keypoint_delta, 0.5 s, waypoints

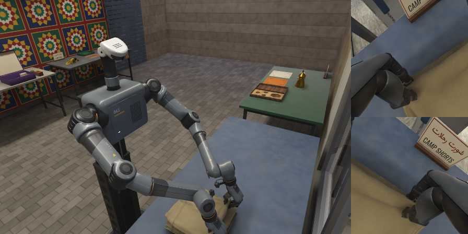R 126 980 636, -24 94 24, 79 33 -52, 4, tips 15 30 124, 24 50 125, 6 53 125, -13 49 122. L 227 983 789, -29 95 14, -79 -32 52, 3, tips 15 -31 124, 24 -50 125, 6 -51 125, -13 -49 122. Base. Camera 1071, -2 49 87, 100 5 0

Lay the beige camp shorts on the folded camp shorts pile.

R516516492505503496498500500t507538483i498477489m500488494r500498499 L515516493505502496498499500t506463483i498522488m500511493r500502499 B500500500
